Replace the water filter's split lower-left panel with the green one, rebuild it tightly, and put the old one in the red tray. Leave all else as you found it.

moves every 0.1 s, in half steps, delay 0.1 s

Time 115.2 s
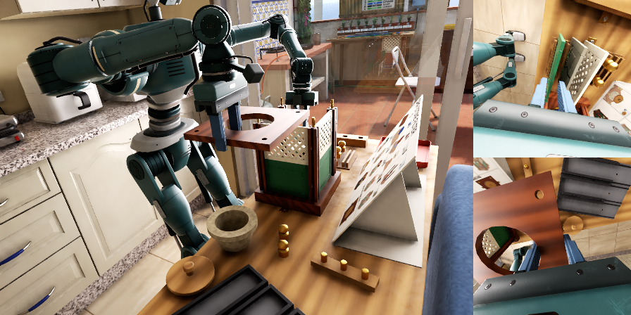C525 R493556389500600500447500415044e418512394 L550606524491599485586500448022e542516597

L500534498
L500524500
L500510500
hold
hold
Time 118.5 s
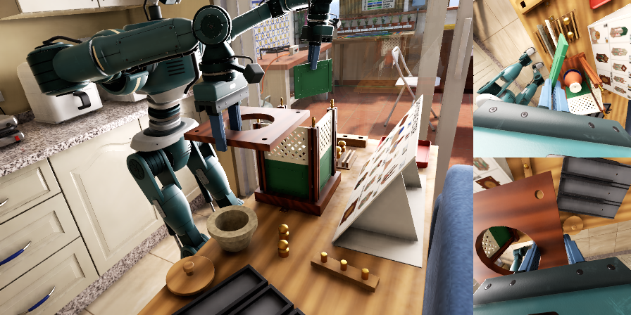C525 R493556389500600500447500415044e418512394 L559547509483598494533500406005e542496582

L499472464500538500500
L492478463500538500500
L483486459500536500500
L475492456500536500500
L470496453500538500500e493490446
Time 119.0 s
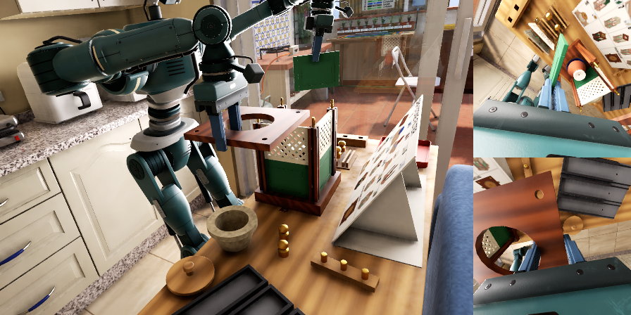C525 R493556389500600500447500415044e418512394 L559540499482598500499500400005e542494568

L470496453500538500500
L470496453500538498500
L470498455500536498500
L470498455500536500500
L473502457500534500500
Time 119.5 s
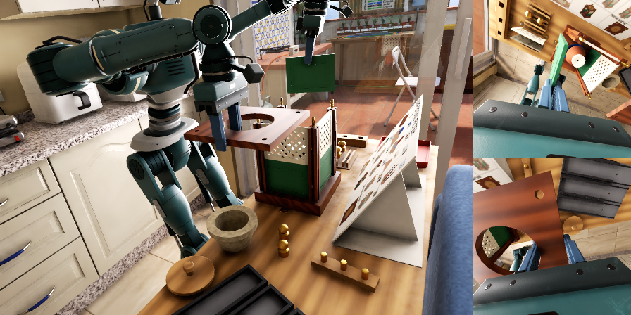C525 R493556389500600500447500415044e418512394 L551539486484599506465500406005e540492554

L479514470500524500500
L489524486498512500500
L497518496
hold
hold
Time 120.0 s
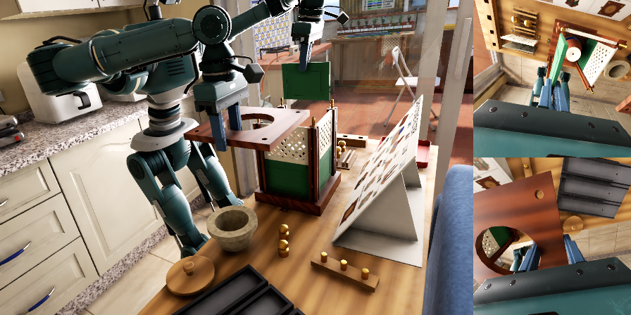C525 R493556389500600500447500415044e418512394 L547543480485598509448500415005e539494547

L500500500
L500502500
L500514498502500500500
L499526496
L500532498502500502500
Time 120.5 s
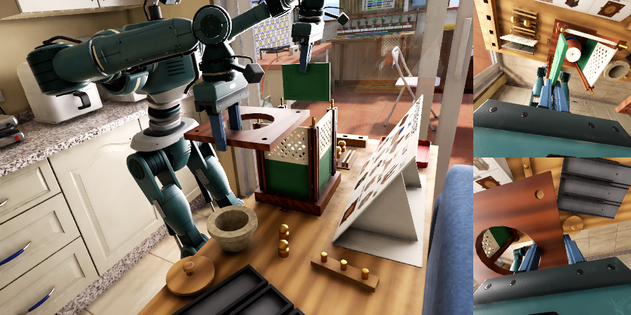C525 R493556389500600500447500415044e418512394 L547544479485598509448500414005e539495547

L500532500
L500538500
L500550500
L500570500e508528500
L500586500e508532500
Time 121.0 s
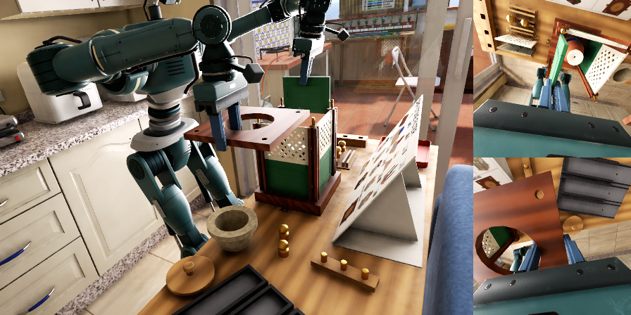C525 R493556389500600500447500415044e418512394 L547554479485598510448501414005e541500546

L500592500
L500592500
L500592500
L500592498
L500594500
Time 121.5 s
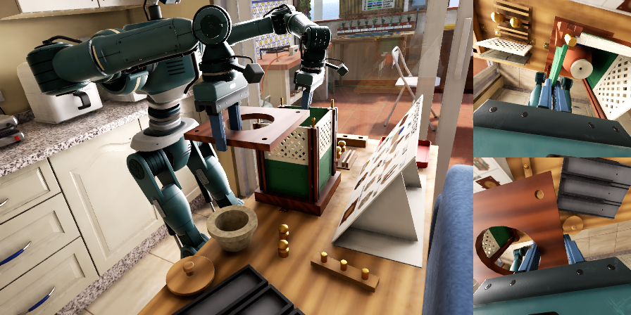C525 R493556389500600500447500415044e418512394 L547578479484598510448501415005e543510546

L500590500
L500576500
L500560500
L502544500
L500530500500498500517
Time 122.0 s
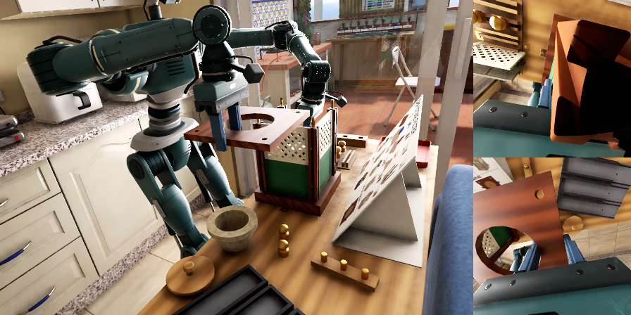C525 R493556389500600500447500415044e418512394 L547599479485598511448501415005e542522543

L500516498
hold
L500500500
hold
hold
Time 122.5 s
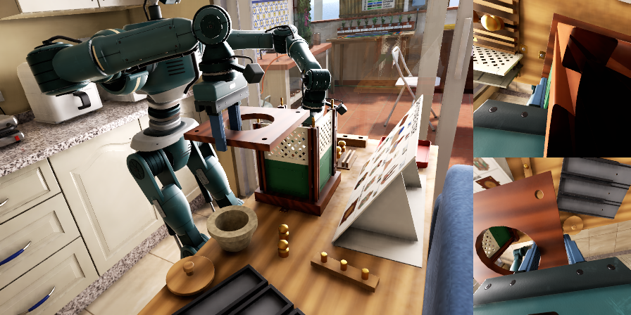C525 R493556389500600500447500415044e418512394 L547604479484598510449501414022e542525542

L500488500500496500500e501486504
L500476500500488500500
L500458500500478500500
L498444500500470500500
L500432498500466500500
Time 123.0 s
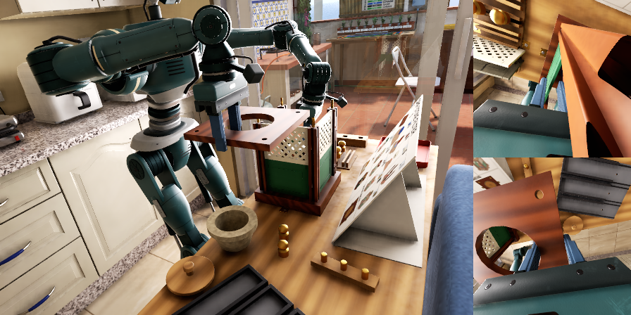C525 R493556389500600500447500415044e418512394 L547596479483598508462501408022e543519545

L500430500500464500500
L500432502500464500500
L503438505500464500500
L510450516500464500500
L521468530500462500503
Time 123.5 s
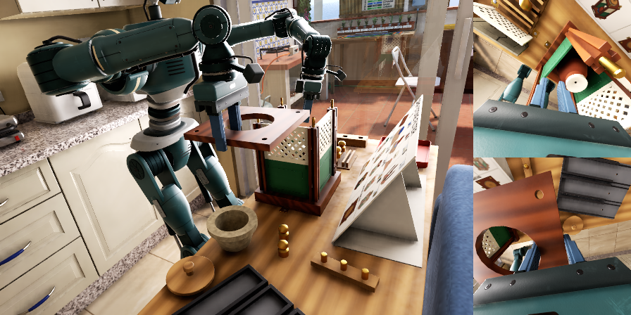C525 R493556389500600500447500415044e418512394 L547580479482598502491501400022e544512549

L529486543500462500500e508482549
L535496552500464500500
L536502556500464500500
L537504558500464500500
L537506558500464500500
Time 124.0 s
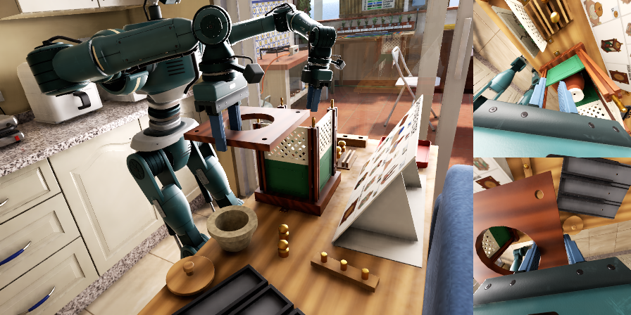C525 R493556389500600500447500415044e418512394 L556578493483598495528500404025e546508566

L536508556500464500500
L532516557500464500500
L526524554500464500500
L519536551500462500500
L516544546500464500500e494508542
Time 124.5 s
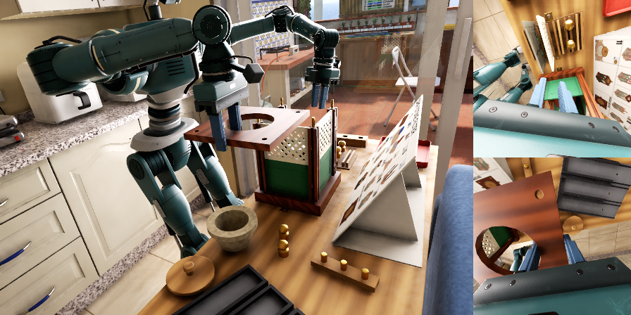C525 R493556389500600500447500415044e418512394 L563583508485598490558500419025e546510581

L512552538500464500500
L510554529500464500500
L506560517500464500500
L504560507500466500500
L500548502500474500500
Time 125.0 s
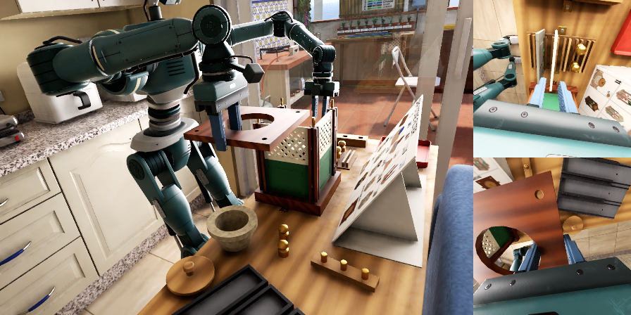C525 R493556389500600500447500415044e418512394 L565596514489598486579500439025e545514586

L500532500500484500500
L500514500500492498500
L500504500
L500498500500500500500
hold
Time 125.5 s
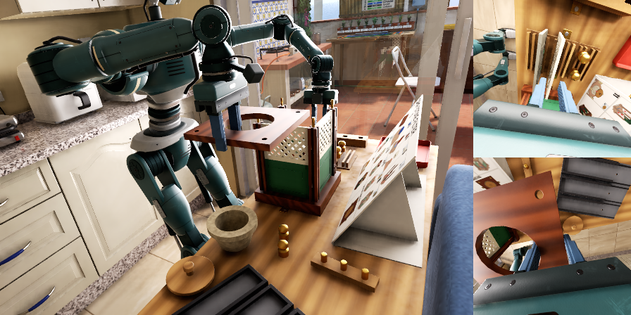C525 R493556389500600500447500415044e418512394 L565602515491598485586500448025e545517586

L500500500
L500502500500500500497
L500508500
L500518500
L500530500
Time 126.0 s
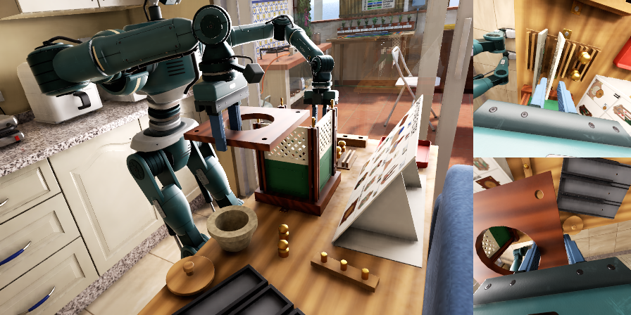C525 R493556389500600500447500415044e418512394 L565603514491598485586500448022e545517586

L500536500
L500534500
L500524500
L500512500
hold
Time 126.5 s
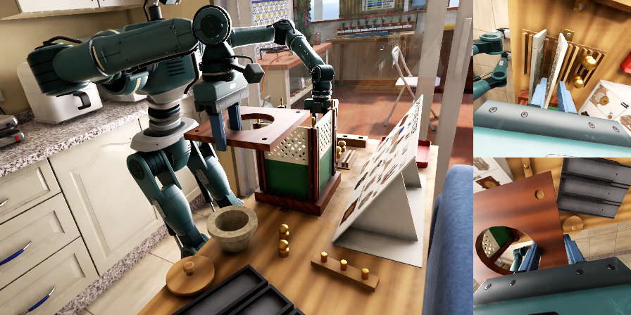C525 R493556389500600500447500415044e418512394 L565611514491598485586500448022e546521584

hold
L500500500502500500478
hold
hold
hold
hold
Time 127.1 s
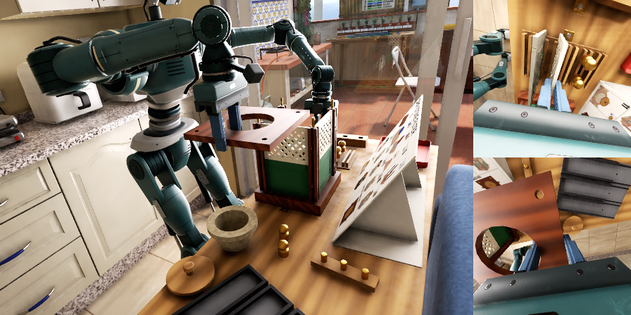C525 R493556389500600500447500415044e418512394 L565611514491599486586500448006e546521583

hold
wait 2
L500482500
L500462502
L500432500e495462517
L498410500e494454520
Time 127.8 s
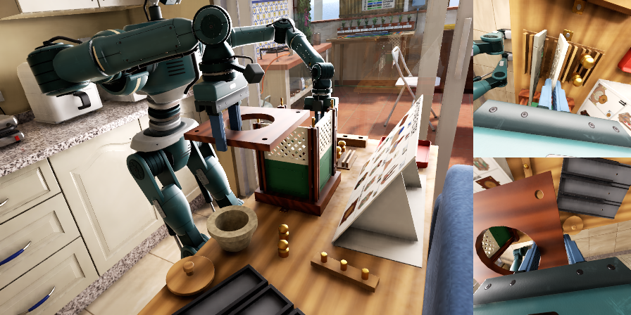C525 R493556389500600500447500415044e418512394 L565607515491599486586500448005e546520584

L500394500e491452524
L498392502500502500500e490454520
L498392500500504500500
L497392496500508500500
L496406491500520502500
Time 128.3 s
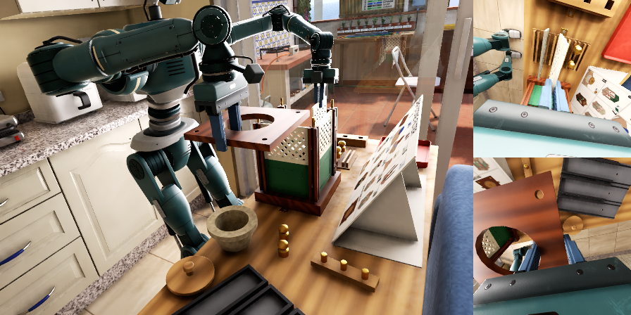C525 R493556389500600500447500415044e418512394 L565581514491599485585499447005e543508590

L495420487500530502500
L495438485500536500500
L494446483500538500500
L492450483500538500500
L492452483500538500500
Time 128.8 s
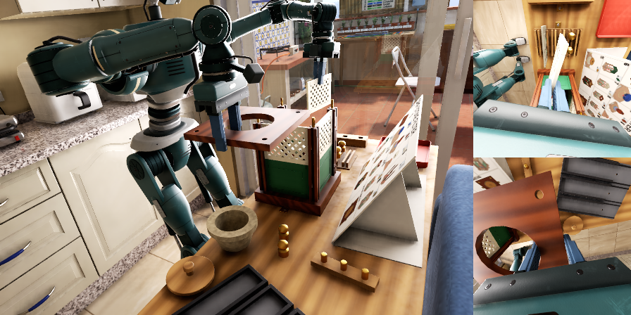C525 R493556389500600500447500415044e418512394 L564561511487598488568500427005e543501586

L494452483500538500500
L494450483500538500500e497474468
L494452481500538500500
L492454481500538500500
L489462478500536500500
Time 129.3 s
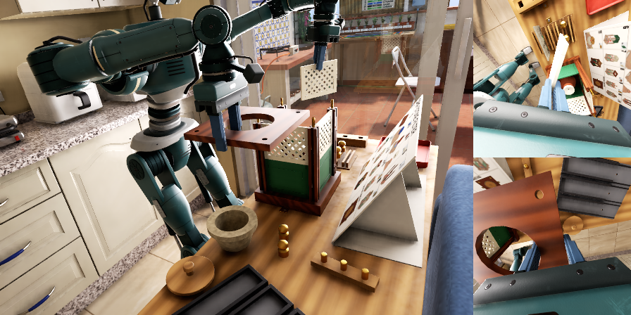C525 R493556389500600500447500415044e418512394 L563548506484598493539500408005e543496579

L486470474500536500500
L481476469500538500500
L479484466500538500500
L476490462500538500500
L473496459500538500500
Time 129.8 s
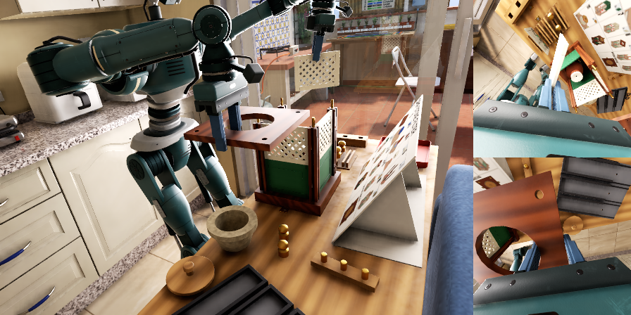C525 R493556389500600500447500415044e418512394 L558540498482598500502500400005e542494566

L473498457500536500500
L471498457500536500500
L471498457500538498500
L471498457500538498500
L473498459500536500500
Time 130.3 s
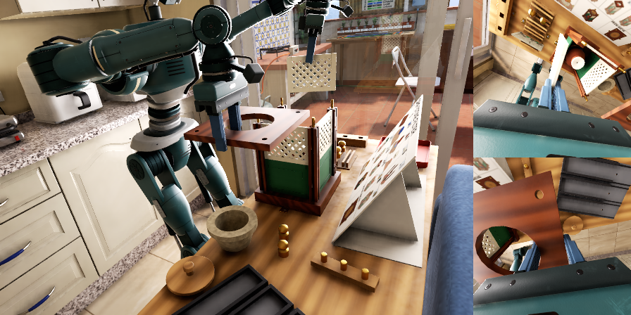C525 R493556389500600500447500415044e418512394 L552539487483598505472500404005e541494556

L476502462500534500500e486496454
L484514473500524500500
L491522486498512500500
L497518496
hold
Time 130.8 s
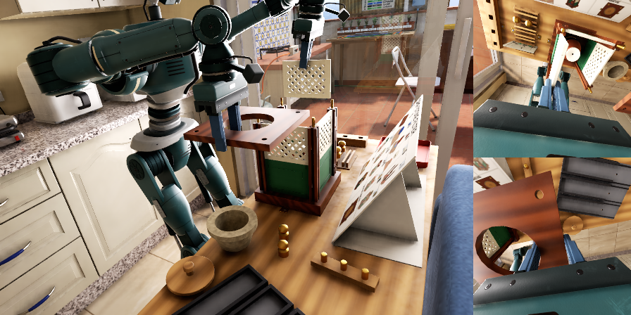C525 R493556389500600500447500415044e418512394 L547542479485598509448500414005e539495547

hold
hold
L500500500
L500502500502500500500
L498514500
L498524500
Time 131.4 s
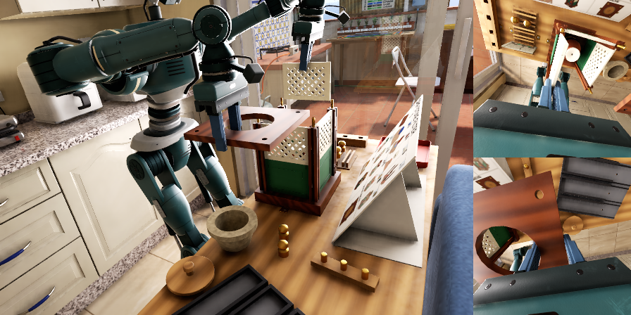C525 R493556389500600500447500415044e418512394 L547542479485598509449500414005e539495547

L498528502
L498528500
L500530500
L500536500
L500552500
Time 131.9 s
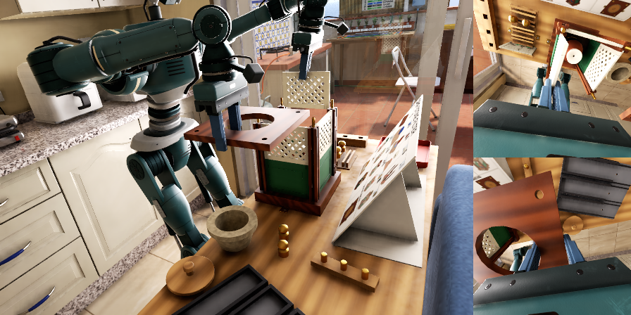C525 R493556389500600500447500415044e418512394 L547550479485598510449501414005e540498547

L500568500
L500578500
L500578500e506528499
L500564500e504522497
L500546500
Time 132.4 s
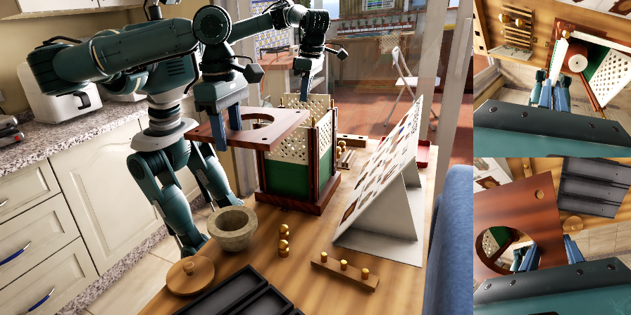C525 R493556389500600500447500415044e418512394 L547569479485598510449501414005e542507547

L500536500
L500526500500500500517
L500514500
hold
hold
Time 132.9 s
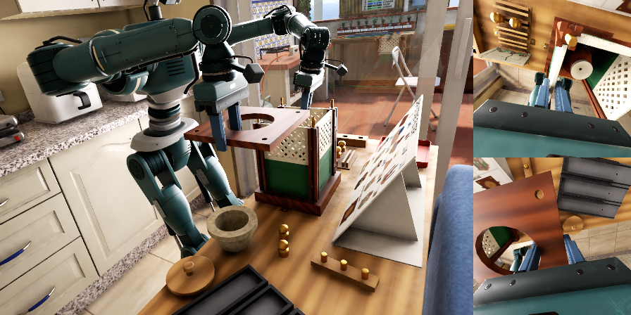C525 R493556389500600500447500415044e418512394 L546576479485598510448501414016e543510546

hold
hold
L500484500500494498500
L500468500500488498500
L500442502500478498500
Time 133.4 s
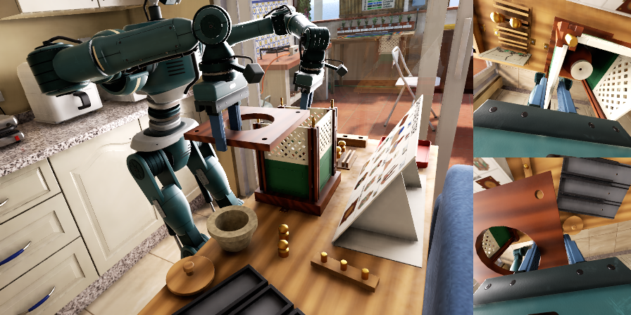C525 R493556389500600500447500415044e418512394 L547575479485598509450501414022e543509547

L504428507499468496500
L515434521499464496500
R501498504 L526452537499462496524
R509498512 L541476557499462496500
R518496527 L548494572499462496500
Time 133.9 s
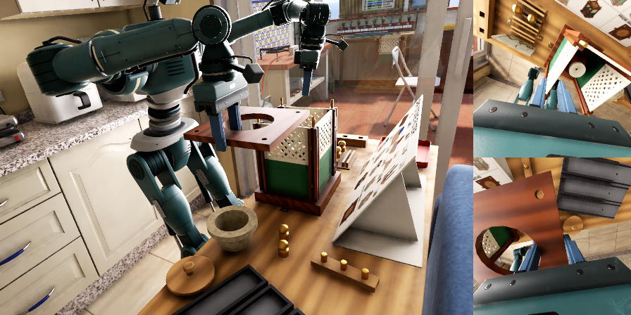C525 R493556389500600500447500415044e418512394 L549560483487599505475501403023e543502554

R531496551 L552510575499462496500e508498576
R544498573 L553520569499462496500e504500567
R552498583e555486511 L553534558501462496500
R555498587 L551546549501462496500
R555498587 L549560539501464496500
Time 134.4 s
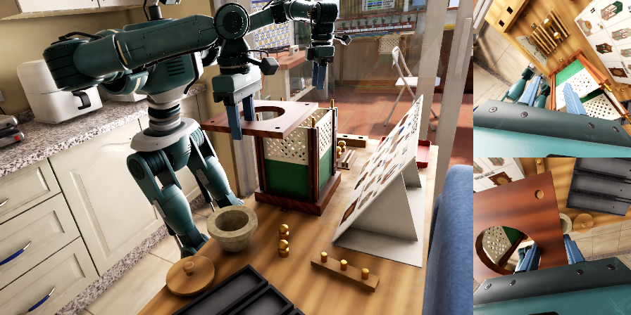C525 R501556403500600500447500415044e427511396 L562563501490599500510501401046e545502572

R553500587504498497500 L547570529501464496500
R555498587 L548578523501462496500
R555496587 L547582519501462496500
R555496587 L547584519501462496500
R554500585 L547584519503462493500
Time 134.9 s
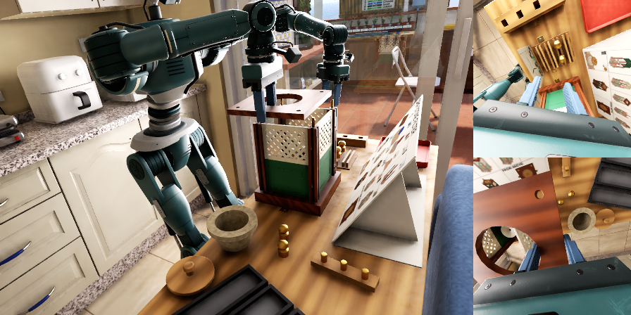C525 R516556426501600500447500415044e444509402 L575582509494600498543501410046e546510575

R548508574e561494538 L544584517503462493500
R537518562 L538586515501462496500
R522524536 L527586511501464496500
R509528514 L518582507501466496500
R502518502 L509564502502474498500
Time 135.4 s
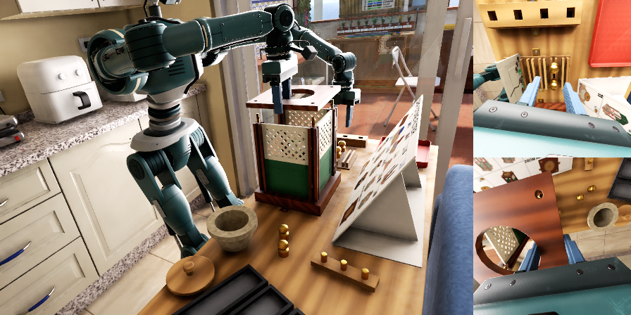C525 R526559444500600500448500415044e458509411 L585605514498600499571501430046e547521571

L502544502502482498500
L500520500
hold
hold
hold
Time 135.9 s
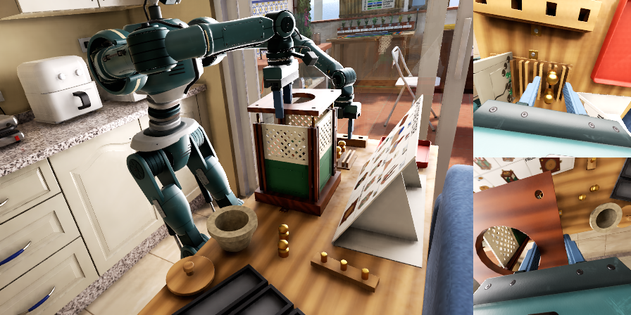C525 R527562444501600500448501415044e458510411 L586615514500600500580500441046e547527568

L500500500
hold
R498506500502502500500
R498514500
R498518500
R500520500
R500522500
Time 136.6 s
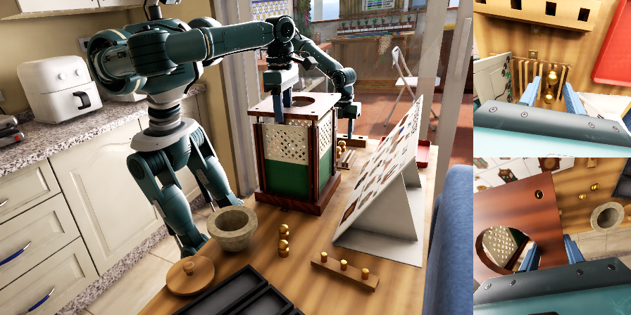C525 R526566444500600501447501415044e458512410 L586615514500600500580500441046e547527568

R500524500
R500522502
R500520502500500500516
R500510502
R500504500
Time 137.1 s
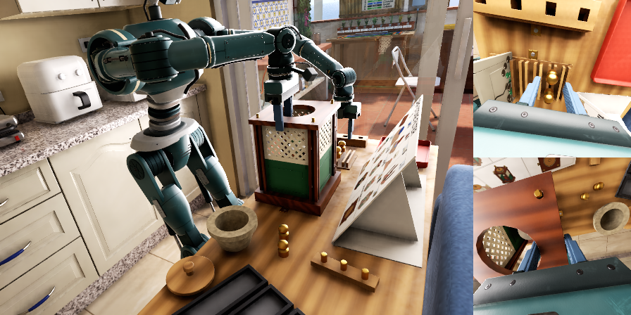C525 R526571444500600500447500415052e458515410 L586615514500600500580500441046e547527568

hold
hold
hold
R500484500500502500500 L500500500500456500500e500490498
R500464498 L500500500500412500500
R500434498500502500500 L500498500500392502500
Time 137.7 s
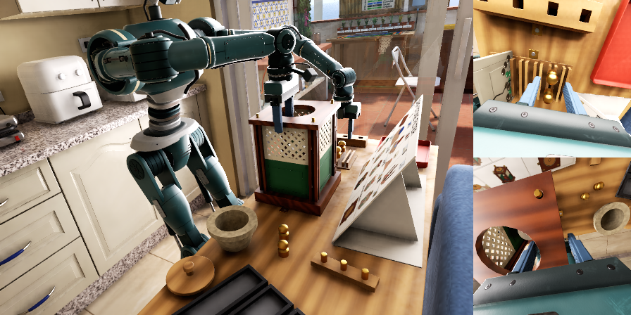C525 R526569444501600500446501416060e458513410 L586615514500600500591500458046e547526568

R499416494500504500500 L500500500500392502500
R491416469500506500500 L500500500500392500500
R479434441500506500486 L500500500500392500500
R470466416500504500500 L500498500500392500500e501490496
R468494405500504500500 L500500500500392500500
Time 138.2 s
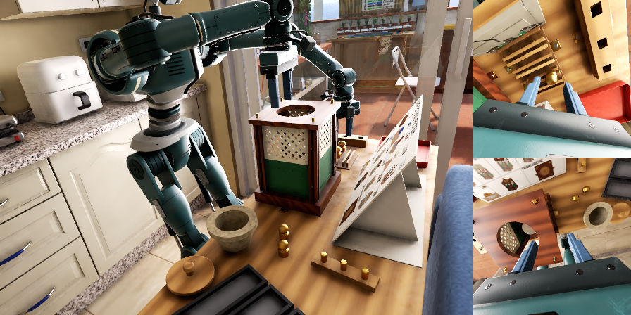C525 R524551438501600500443501418056e454506409 L586615514500600500590500544046e547525568

R469520402500504502500 L498500498500394502500
R472538406500504502500 L500500498500392502500
R479560421498504500500e463524479 L502500500500392500500
R486578433498506500500e474528485 L500500500500392500500
R491590447 L498500500500392502500
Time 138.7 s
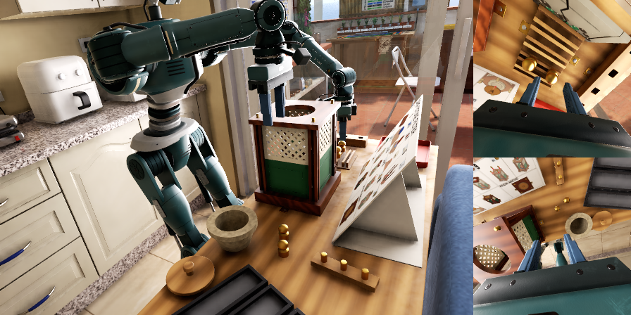C525 R517558414501600501440501420046e443510401 L586615514500600500513500599046e547523566

R497596456500504500500 L500500500500394502500e500504500
R498600460500504500500 L500502502500392502500
R498598462500506500500 L500500502500400500500
R498600460 L500498500500434500500
R498600460498504498500 L500500500
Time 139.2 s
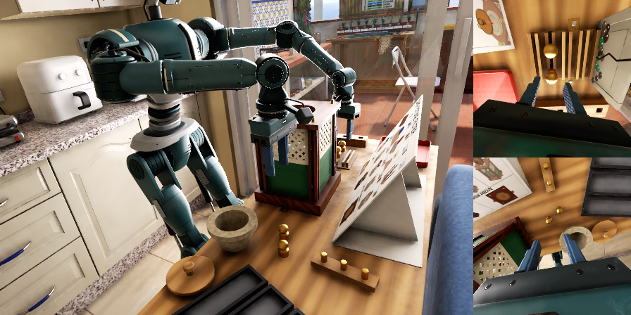C525 R516583401500600501437500423046e441521400 L586615514500600500426500568046e547523566

R499600464498504498500
R499598467500504500500
R499594476500504500500
R499588486
R501568494498502498500
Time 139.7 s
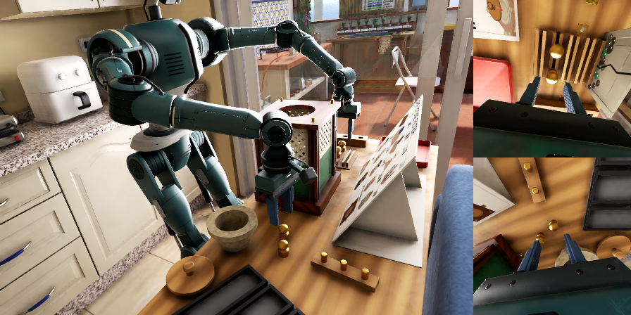C525 R516611392500600501434500425046e445536403 L586615514500600500420500559046e547523566

R500544498
R500522500500502500500
hold
hold
hold
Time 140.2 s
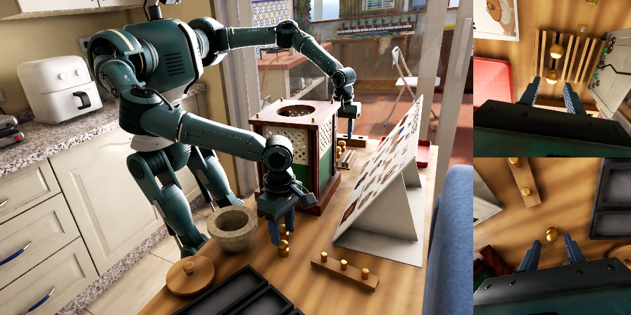C525 R516620391500600500433500426046e446539405 L586615514500600500420500559046e547523566

R500512500500500500494 L500512498500500500494
R500526500 L500526498
R498544500 L500544498502498500500
R500552500 L500552498
R498548500 L498548498
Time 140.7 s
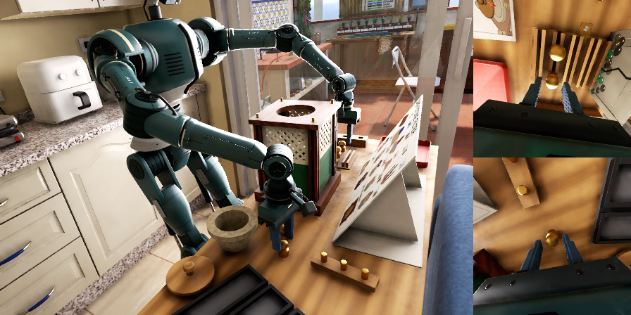C525 R516628391499600500433500426040e448543408 L586623514500600501419500559040e546528563

R500534502500500498500 L500534498
R500518500 L500518498
hold
R500500500
R500500502500500500460 L500500502500500500460
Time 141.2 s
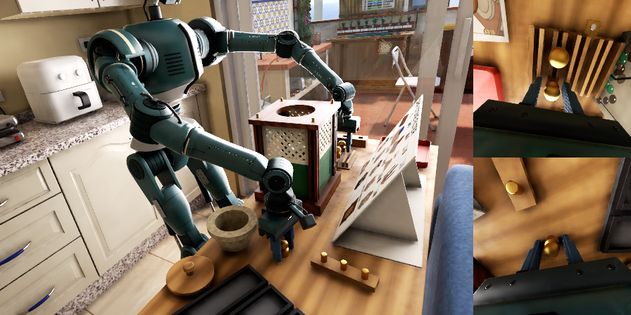C525 R516632392500600500433501426040e449546409 L586628514500600501419500559040e546531561

hold
R500500500 L500500500
hold
hold
hold
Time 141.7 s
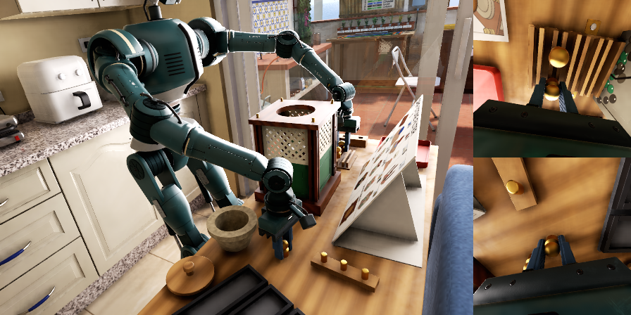C525 R516632392500600500433500426026e449546409 L586628514500600501419500559026e546531561

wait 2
R500484500 L500484500
R500464500 L500462500
R500432500 L500430500
R500408500 L498406500
R503392504500498500500 L492394500
R508392511500494500500e488440480 L479392498e501428526
